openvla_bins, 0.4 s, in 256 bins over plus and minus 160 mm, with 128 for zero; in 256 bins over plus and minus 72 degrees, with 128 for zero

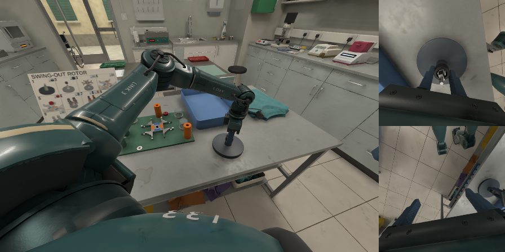R 351 64 170, 0 76 65, -82 -38 43, 110. L 189 49 586, -1 75 66, -34 62 -71, 35. Base. Head 35 41. Camera 492, 0 -76 -66

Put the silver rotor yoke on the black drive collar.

128 128 128 128 128 128 255 128 128 128 128 128 128 106 128 128 128 128 128
